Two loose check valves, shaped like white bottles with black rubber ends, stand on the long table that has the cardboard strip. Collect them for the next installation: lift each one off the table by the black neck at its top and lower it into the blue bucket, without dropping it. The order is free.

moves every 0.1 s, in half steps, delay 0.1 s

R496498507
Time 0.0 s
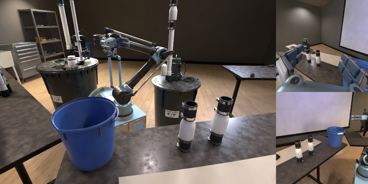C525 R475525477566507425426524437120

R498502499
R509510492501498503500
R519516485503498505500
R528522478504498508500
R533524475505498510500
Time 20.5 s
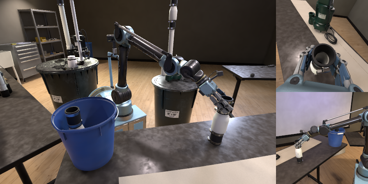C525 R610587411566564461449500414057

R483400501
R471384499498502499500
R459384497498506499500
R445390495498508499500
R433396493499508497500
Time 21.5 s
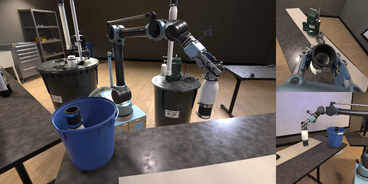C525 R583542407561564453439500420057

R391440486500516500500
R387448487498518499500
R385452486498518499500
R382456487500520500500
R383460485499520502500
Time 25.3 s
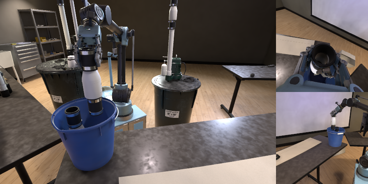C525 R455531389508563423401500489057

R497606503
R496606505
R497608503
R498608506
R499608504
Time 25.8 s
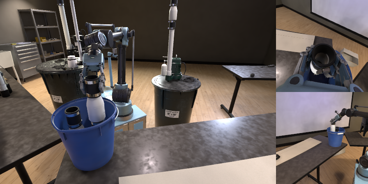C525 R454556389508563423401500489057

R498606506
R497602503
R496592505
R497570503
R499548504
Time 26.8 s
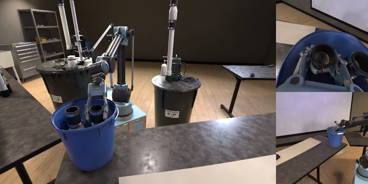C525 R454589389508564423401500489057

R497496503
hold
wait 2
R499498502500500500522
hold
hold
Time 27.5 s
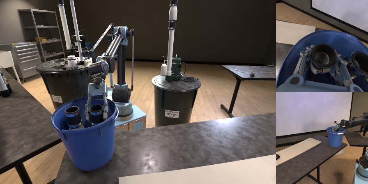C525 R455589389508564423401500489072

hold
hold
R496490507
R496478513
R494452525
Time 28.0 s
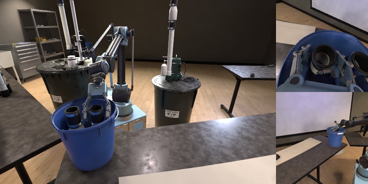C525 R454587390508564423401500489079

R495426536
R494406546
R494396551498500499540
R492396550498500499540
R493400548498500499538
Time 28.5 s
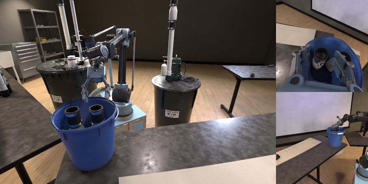C525 R453565401508564423401500489099

R492422537
R493444527
R496470513
hold
hold
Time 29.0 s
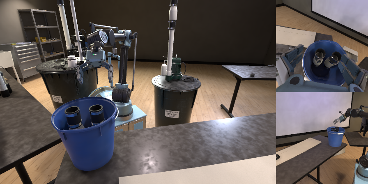C525 R453553406508564423401500489120

hold
hold
hold
hold
hold
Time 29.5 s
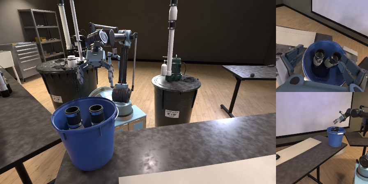C525 R453553406508563423401500489120

hold
hold
hold
hold
hold
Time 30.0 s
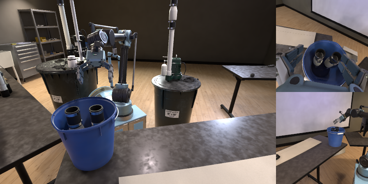C525 R453553406508563423401500489120

done
